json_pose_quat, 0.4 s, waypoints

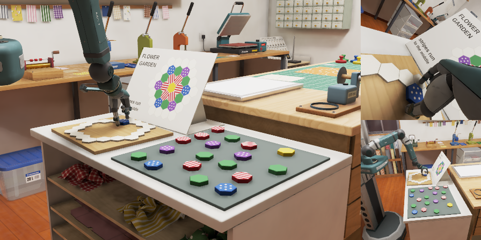R 478 429 34, 11 6 -99, 67 73 12, 37, tips 15 10 124, 15 79 125, 6 44 73. Base. Camera 137 -961 399, 36 90 -25, 92 -38 -1
{"arm": {"position": [0.478, 0.429, 0.034], "rotation": [0.041, 0.365, 0.929, 0.047], "gripper": 0.037, "thumb": [0.015, 0.010, 0.124], "index": [0.015, 0.079, 0.125], "middle": [0.006, 0.044, 0.073]}, "base": [0.000, 0.000, 0.000]}

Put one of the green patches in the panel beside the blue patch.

{"arm": {"position": [0.477, 0.415, 0.060], "rotation": [0.041, 0.373, 0.926, 0.047], "gripper": 0.033, "thumb": [0.015, 0.013, 0.124], "index": [0.015, 0.080, 0.125], "middle": [0.006, 0.044, 0.074]}}
